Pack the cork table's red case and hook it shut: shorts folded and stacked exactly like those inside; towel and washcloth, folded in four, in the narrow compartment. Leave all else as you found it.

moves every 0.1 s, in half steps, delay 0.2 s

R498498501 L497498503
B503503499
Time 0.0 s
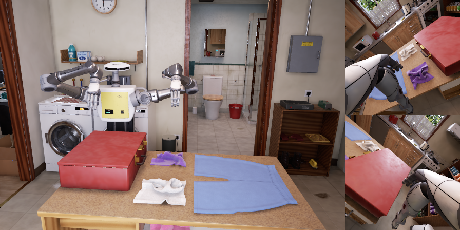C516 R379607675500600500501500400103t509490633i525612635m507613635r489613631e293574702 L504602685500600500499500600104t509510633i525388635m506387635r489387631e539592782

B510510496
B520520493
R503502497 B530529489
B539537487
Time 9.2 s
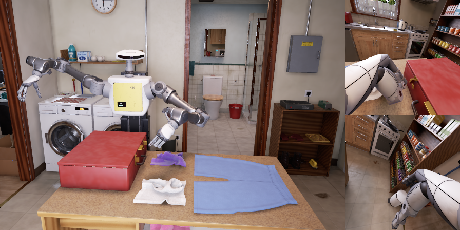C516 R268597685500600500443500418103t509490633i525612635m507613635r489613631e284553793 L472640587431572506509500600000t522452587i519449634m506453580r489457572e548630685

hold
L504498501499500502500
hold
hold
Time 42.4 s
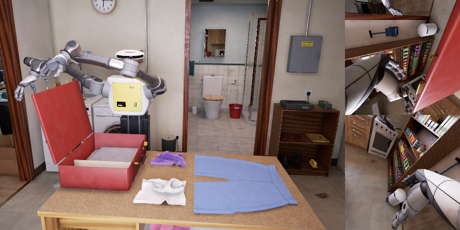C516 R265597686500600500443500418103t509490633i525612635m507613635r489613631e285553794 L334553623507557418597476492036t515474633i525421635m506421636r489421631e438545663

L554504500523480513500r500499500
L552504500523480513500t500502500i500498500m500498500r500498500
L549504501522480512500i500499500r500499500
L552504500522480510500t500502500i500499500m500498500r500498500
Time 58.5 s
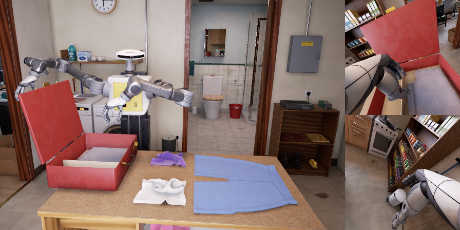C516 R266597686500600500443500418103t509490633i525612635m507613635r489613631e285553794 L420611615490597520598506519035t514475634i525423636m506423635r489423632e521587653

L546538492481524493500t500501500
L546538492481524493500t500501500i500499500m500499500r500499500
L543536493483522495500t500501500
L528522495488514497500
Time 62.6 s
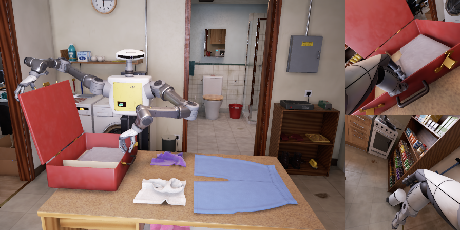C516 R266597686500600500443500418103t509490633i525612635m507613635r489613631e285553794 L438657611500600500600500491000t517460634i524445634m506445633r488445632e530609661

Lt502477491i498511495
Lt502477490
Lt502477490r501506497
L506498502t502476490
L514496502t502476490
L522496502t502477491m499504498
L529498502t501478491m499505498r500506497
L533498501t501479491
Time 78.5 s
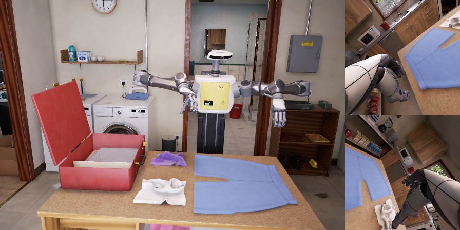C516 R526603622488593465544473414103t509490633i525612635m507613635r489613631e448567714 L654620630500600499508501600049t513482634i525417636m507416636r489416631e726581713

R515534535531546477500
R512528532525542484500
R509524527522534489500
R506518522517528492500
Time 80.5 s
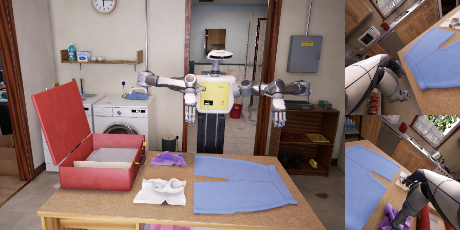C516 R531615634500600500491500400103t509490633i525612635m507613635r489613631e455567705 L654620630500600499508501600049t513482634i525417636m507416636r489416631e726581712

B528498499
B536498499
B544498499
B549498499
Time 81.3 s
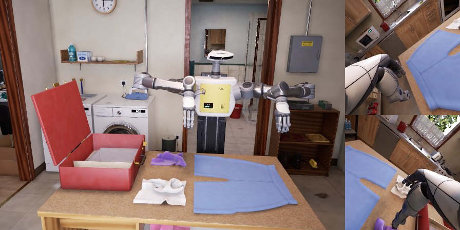C516 R527615609500600500490500400103t509490633i525612635m507613635r489613631e451567680 L650620604500600499509501600049t513482634i525417636m507416636r489416631e722581686

B551497499
B546498499
B540498498
B533499499
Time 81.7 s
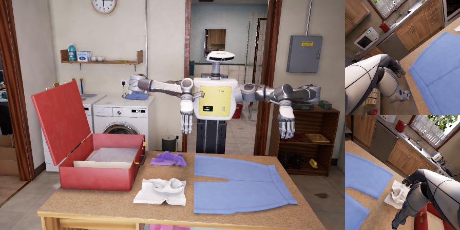C516 R523615584500600500490500401103t509490633i525612635m507613635r489613631e447567655 L646620579500600500509500600049t513482634i525417636m507416636r489416631e718581659

B525499499
B515499500
hold
hold
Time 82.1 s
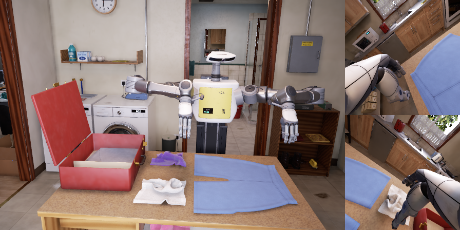C516 R521615573500600500490500401103t509490633i525612635m507613635r489613631e446566645 L644620567500600500509500600049t513482634i525417636m507416636r489416631e717581649

hold
hold
hold
hold
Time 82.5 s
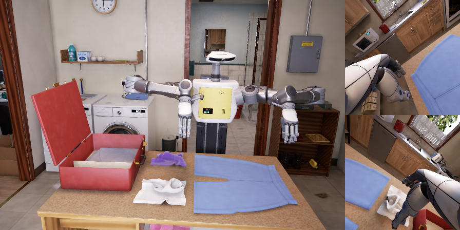C516 R521614573500600500490500401103t509490633i525612635m507613635r489613631e445567644 L644619567500600499509501600049t513482634i525417636m507416636r489416631e716581648

hold
hold
hold
hold
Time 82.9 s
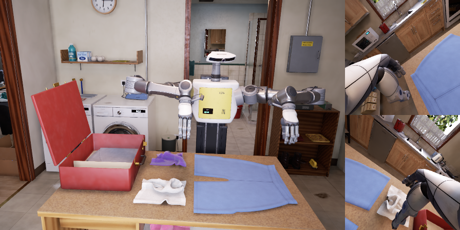C516 R521615572500600500490500401103t509490633i525612635m507613635r489613631e445567644 L643620566500600499509501600049t513482634i525417636m507416636r489416631e716581648

R504518476t500501500i500499500m500499500r500499500 L497516487
R511538453t501504501i500496501m500496500r500496500 L495534474m500501500
R515550440t501506500i500494500m500495500r500495500 L494544463
R515550440t501506500i500495500m500495500r500495500 L494544463i500501500r500501500
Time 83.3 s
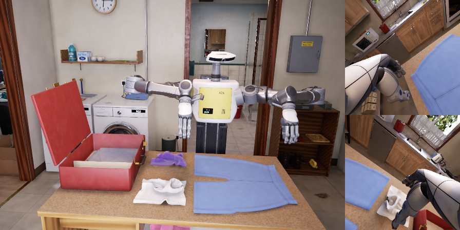C516 R521617569500600500490500401103t509491633i525611635m507612635r489612631e448569641 L643622565500600499509501600049t513482634i525417636m507416636r489416631e715583646

R516548442t501504500i500496500m500495500r500495500 L495542467t500499501
R515546444t501505500i500495500m500495500r500495500 L494540469m500501500
R515546444t501506500i500495500m500495500r500495500e537532465 L495540467t500499500i500501500
R514548442t501505500i500496500m500495500r500495500e539532465 L493542467t500498500i500501500r500501500
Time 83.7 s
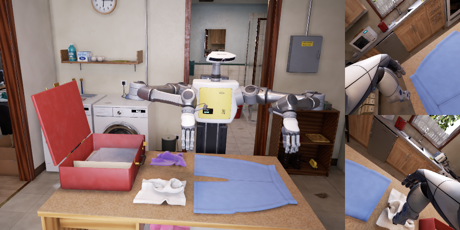C516 R525627556500600501490501401090t510498634i525604636m506605635r489605631e454577633 L642631557500600500509500600048t513481634i525418636m507417635r489417631e712590641

R515546440t501505500i500496500m500495500r500495500e538534467 L495542465t500499500
R514548442t501505500i500495500m500494500r500495500e542534468 L495540465t500499500i500501500r500501500
R514548444t501505500i500496500m500495500r500495500 L495542467m500501500
R514546442498498499500t501505500i500495500m500494500r500494500 L493540467500500500500r500501500e476530475
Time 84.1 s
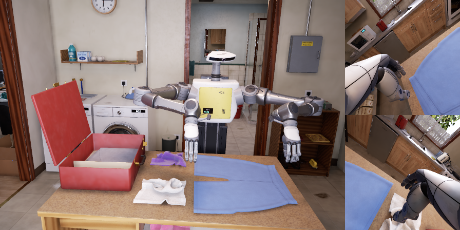C516 R528637544500600501490501401076t511505634i525598636m506599635r489599631e462582626 L641640549500600500509500600045t514480634i525418636m507418635r489418631e708596636

R515544440t501505500i500495500m500495500r500495500 L493536465
R514548442t501505500i500495500m500494500r500494500 L493540467t500499500i500501500m500501500r500501500
R514548442t501505500i500495500m500495500r500495500 L495542467
R514546442t501505500i500494500m500494500r500494500 L495542467t500499500i500501500r500501500
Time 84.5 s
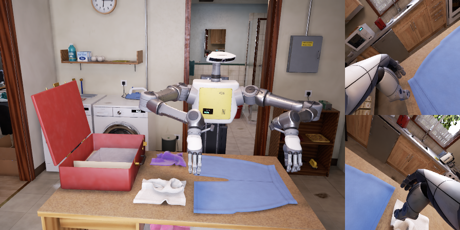C516 R531647531500600501491501400063t512511634i525591636m506591635r489592631e472589620 L640649542500600501509499600044t514479634i525419636m507419635r489419631e704602632

R513546445m500495500r500495500 L494540469
R511544451t501504500i500495500m500495500r500495500 L495538472
R506540462i500495500m500495500r500495500 L496536478
R504536470t501503501i500495500 L494536484
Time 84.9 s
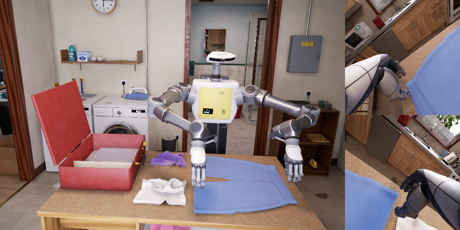C516 R534657519500600501491501400051t513517634i525585636m506584635r489585631e484596616 L639658534500600501509499600042t514479634i525420636m507420635r489420631e699607628

R502534478t500500501i500499500m501500500 L497534489
R503534482t500508499i500496499m500498499 L496532491
R502534486t500501500i500499500m500499500 L498532491
R502532486t500504499i500498500 L496532493
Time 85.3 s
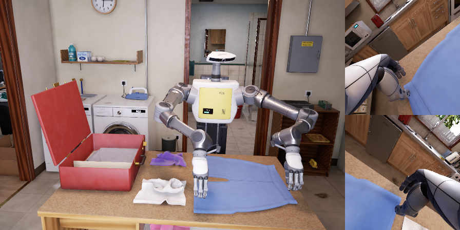C516 R536665513500600501491501400044t513520634i525580636m507581635r489581631e492601614 L639665531500600500509500600042t514479634i525420636m507420635r489420631e696612627

R500532485t500498500i500501500 L496532493
R502530486t500499500 L498530493
R502520492 L497518495
hold
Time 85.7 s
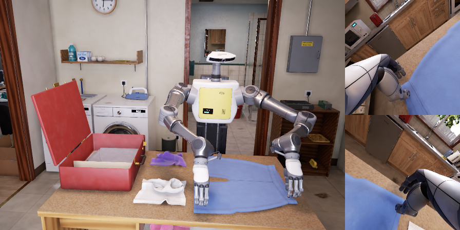C516 R536672509500600501491501400040t514523634i525579635m507580635r489581631e498606613 L639673528500600500509500600042t514479634i525420636m507420635r489420631e694616626

hold
R496496505
hold
L499498502
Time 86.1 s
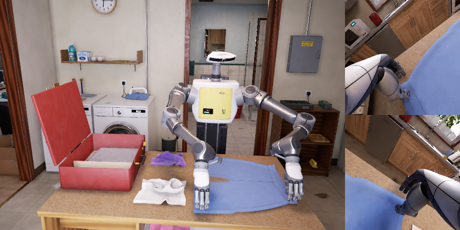C516 R537674508500600500491500400041t514522634i525579635m507580635r489581631e500607613 L638674528500600500509500600042t514479634i525420636m507420635r489420631e693617626

L498498501
hold
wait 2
R499506504e515500500 L497508503
R501518504 L497518503
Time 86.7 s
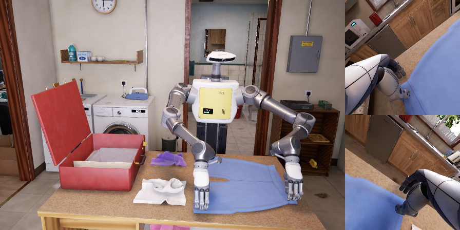C516 R537674508500600500491500400041t514522634i525579635m507580635r489581631e499607613 L638674528500600500509500600042t514479634i525420636m507420635r489420631e693617626

R501524504 L499524504
R501522504 L499522504e491508495
R499512504
L499502504
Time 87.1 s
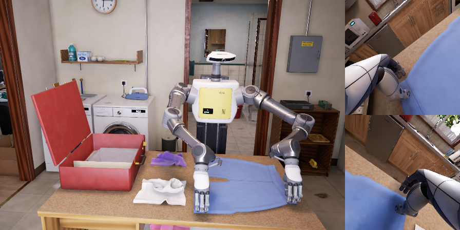C516 R537679508500600500491500400041t514522634i525579635m507580635r489581631e501609613 L638679528500600500509500600042t514479634i525420636m507420635r489420631e693619626

R498498506
hold
hold
R499502504 L498500501
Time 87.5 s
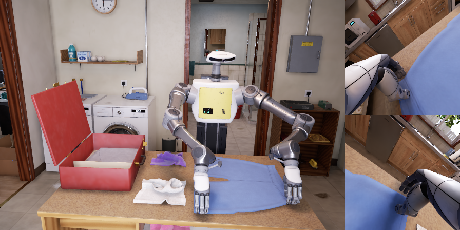C516 R537679508500600500491500400041t514522634i525579635m507580635r489581631e502609613 L638679528500600500509500600042t514479634i525420636m507420635r489420631e693618626

R499504504
R499506504 L498502501
R496504505
R496506505 L499500504
R496506505 L499500504
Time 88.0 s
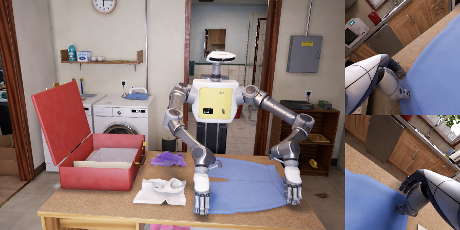C516 R537681508500600500491500400041t514522634i525579635m507580635r489581631e502610614 L638680528500600500509500600042t514479634i525420636m507420635r489420631e692619626

R499506504
R499508504 L498502501
L498504501
R498508506498500499500 L498504501
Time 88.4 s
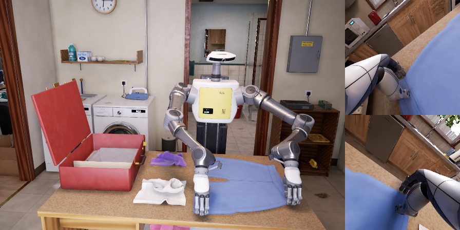C516 R537681508500600500491500400041t514522634i525579635m507580635r489581631e503611614 L638680528500600500509500600042t514478634i525420636m507420635r489420631e692619626

Rt500500501 L499504502501500498500
hold
Rt500499501
hold
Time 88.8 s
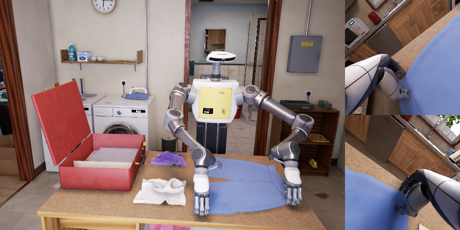C516 R537681508500600500491500400040t514523634i525579635m507580635r489581631e503611614 L638681528501600500510500600041t514478634i525420636m507420635r489420631e692619626

Rt500501500i500499500m500498500r500498500 Lt500499500i500502500m500502500r500502500
R499508504t500503500m500499500r500496500 Lt500496499i500503499r500505500
Rt501508499i500497500m500498500r500494500 Lt501489498i499507499m500503499r500506500
Rt500501500i500501500m500499500r500499500 Lt501484497i499509499m500504499
R499506502t500506499i500498500m500498500r500498500 L498504499t501482496i499508498m500504498r500503500
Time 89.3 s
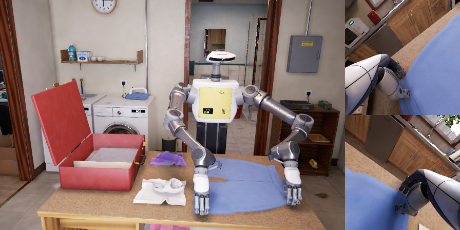C516 R537681508500600500490500400039t514523634i525579635m506578635r489579631e503611614 L638681528501600501509499600039t514477634i525422635m507421635r489422631e692619626

Rt500499500i500499500r500501500 Lt501481495i499509498m500506499r500503500
Rt500504500i500499500r500499500 Lt500490498i500505499r500504500
Rt501513498i500495499m500497499r500497500 Lt499499500i500501500m500502500
R499508504t502522495i499491498m500495498 L499502502t498503502i501499501m500501501r500504500
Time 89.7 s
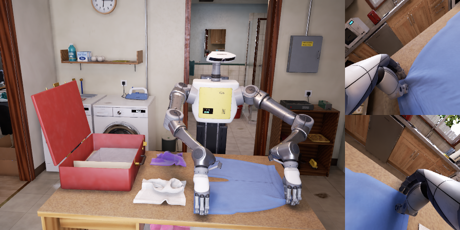C516 R537681508500600500490500400037t514523634i525577635m506577635r489576631e503611614 L638681528501600500509499600016t517462631i524432633m507427634r489427631e692620626

Rt502522494i499490498m500494498r500497500 Lt498504502
Rt501513497i500495500m500496500r500497500 L499504502t498505502i500499501r500503500
Rt499501501i500500501r500496500 Lr500503500
Rt498497502r500496500 Lt499506502
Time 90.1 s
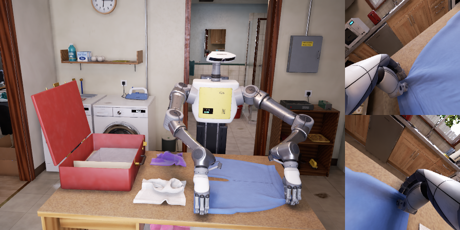C516 R537682508500600500491500400013t517540631i524567633m506571633r489572631e503611614 L638681528501600500509500600014t517460632i525432634m507429635r489432631e692620626

Rt499496502i500502501r500496500
R499506504m500499501 L501506502500500500500t499506502
R499508504t499495502
Rr500498500 L501508504t499506502i501499501
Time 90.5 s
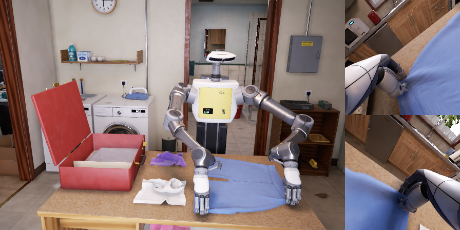C516 R537682508500600500491500400013t517540632i524568635m506570634r489567631e503611614 L638681528501600500510500600014t517461632i524432635m507429635r489434632e692620626

Ri501501500 Lr500501500
Rt499494501 Lt499507502
Rt499493501i501501500m500501500r500502500 Lt498508501i500498500r500498500
Rt498491502i500503501m500503500r500506500 L499506504t498509502i500496500m500498501r500494500
Rt498489503i500504501m500505501r500508500 Lt498510502i500495501r500492500
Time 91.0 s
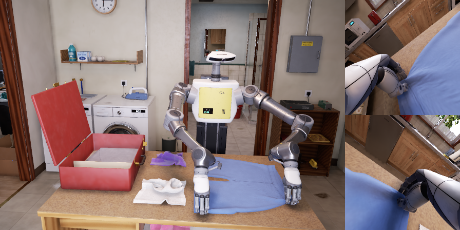C516 R537682508500600499491499400014t517539632i525569635m506569635r489565631e503611614 L638681528500600500509500600014t517461633i525432635m507429635r489435632e692620626

Rt498489503 Lt498511502m500498500
R498508506t498487503i500505501 Lt498512502i500496500
Rt498486502m500502500 Lt498512502m500499500
Rt497485502i500503500m500502500 L501506502t498512502i501496500
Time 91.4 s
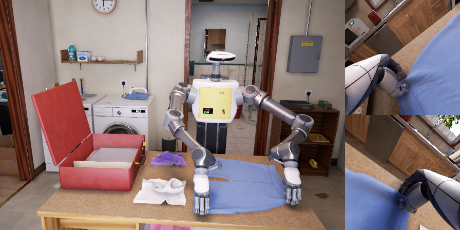C516 R537682508500600499491499400019t516537633i525572635m506573635r489573631e503611614 L638681528500600500510500600021t516465633i524429635m507427635r489427632e692620626

Ri501500500m500499500r500499500 Lt499507502i500501500m500501500r500502500
R498508506t499497501i500498499r500497500 L501506504t499501501r500505500
Rt500506499i499493499m500497499r500494500 Lt500493499i499506499m500503499
Rt501514497i499490498m500495499 Lt501486496i499509498m500505499
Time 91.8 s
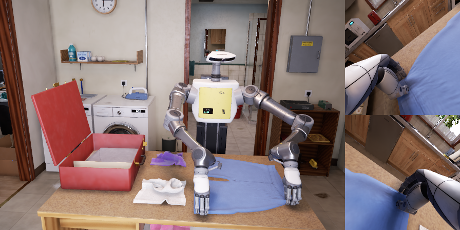C516 R537682508500600499490499400024t516533633i525574635m506573635r489573631e503611614 L638681528500600500510500600024t516467633i525426635m507427635r489428632e692620626

Rt502521494i499488497m500494498 Lt501484495i499510498m500505499r500502500
Rt502524491i499488496m500493498 Lt501483494i499509497m500506498r500502500
Rt501516494r500498500 Lt500490497m500504499r500503500
R497506503t499507498i500496499m500497500r500497500 Lt499497500i500502500
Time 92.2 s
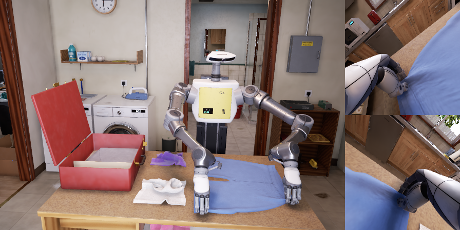C516 R537682508500600500491500400005t518544631i524563633m506568634r489567631e503611614 L638682528501600500510500600005t518455630i524435634m507432634r489432632e692620626

Rt499506499 L499504502t499496499i500503500r500502500
Rt499505499m500497500r500498500 Lt499495499m500503500r500502500
Rt499503499i499496499r500498500 Lt499497499r500503500
Rt499501500i499497500m500498500 Lt499499500i500502500m500502500
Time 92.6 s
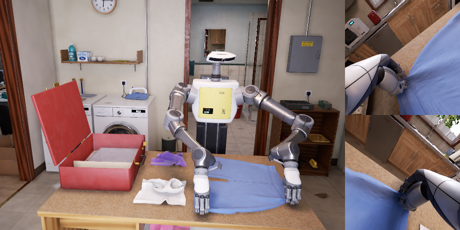C516 R537682508500600499491499400003t518546631i525563634m506567634r489565631e503611614 L638682528500600500510500600002t518454631i524436634m507434634r489434632e692620626

Rt499501500 L499506502t499499500
Rt500508497i499493498m500496499 Lt500494498i500505499m500503499
Rt501514494i499491496m500494498r500499500 Lt500490497i500507498m499505499r500501499
Rt502522490i499486494m500492497 Lt501481491i499512495m499508497
Rt503526486i498483493m500490496 Lt502476488i498516494m499509496r500502500
Rt503529484i498482492m500489496 Lt503471484i497519492m500510495
Rt503529484i497481492r500499500 Lt503470483i497520491m500511495
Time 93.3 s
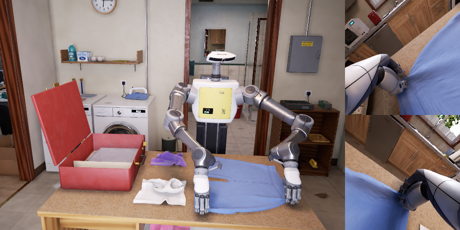C516 R537682508500600499491499400000t518546631i524562634m506564634r489562631e503611614 L638681528500600500510500600001t518453631i524437634m506436634r489438631e692620626

Rt503530484i497480492r500498500 Lt503470483i498521491r500501500
Rt503530483m499490496 Lt503470483r500501500
Rt503530483i497479491r500498500 Lt503470483m499511496
Rt504531483 Lt503469483r500501500
